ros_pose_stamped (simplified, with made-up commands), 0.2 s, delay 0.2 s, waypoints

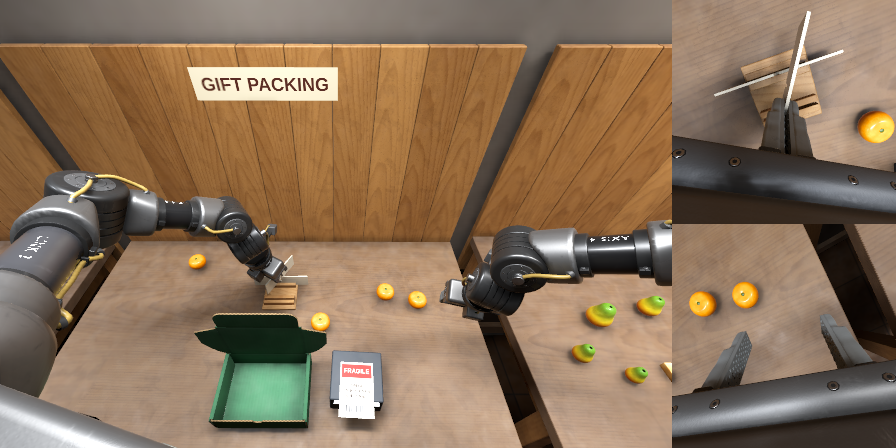R 567 -170 183, 42 0 -91, 0 -100 0, 75. L 569 320 102, 25 -6 -97, -27 -96 -1, 2. Base. Head 15 45. Camera 129 21 820, 68 18 -71, 26 -97 0
right_pose: {position: {x: 0.5672, y: -0.1699, z: 0.1832}, orientation: {x: 0.977, y: -0.001, z: 0.215, w: 0.002}}
right_gripper: {position: 0.0750}
left_pose: {position: {x: 0.5689, y: 0.3204, z: 0.1017}, orientation: {x: 0.982, y: -0.137, z: 0.130, w: 0.012}}
left_gripper: {position: 0.0023}
base: {forward: 0.0000, left: 0.0000, turn_left: 0.000}
head: {pan: 0.260, tilt: 0.786}

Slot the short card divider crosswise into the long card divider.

right_pose: {position: {x: 0.5673, y: -0.1700, z: 0.1831}, orientation: {x: 0.977, y: -0.001, z: 0.215, w: 0.002}}
left_pose: {position: {x: 0.5801, y: 0.3156, z: 0.1027}, orientation: {x: 0.986, y: 0.098, z: 0.134, w: -0.019}}
left_gripper: {position: 0.0035}
base: {forward: 0.0000, left: 0.0000, turn_left: -0.001}
head: {pan: 0.260, tilt: 0.788}
